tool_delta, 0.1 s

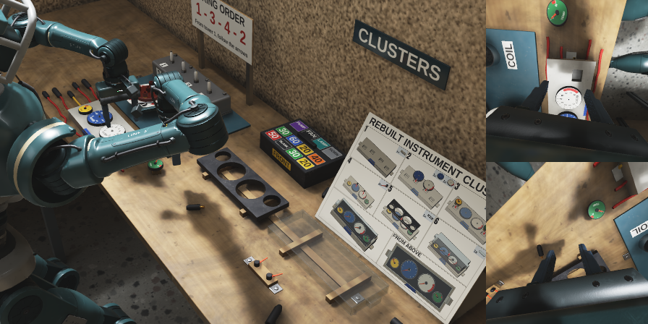R -175 932 1248, 1 100 2, -20 -1 98, 45. L -342 938 1420, -1 100 -1, -91 -1 -42, 69. Base. Camera 1049, 0 61 79, 100 0 0

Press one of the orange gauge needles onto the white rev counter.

R474441500501501484500 L560479500500500508500 B500500500
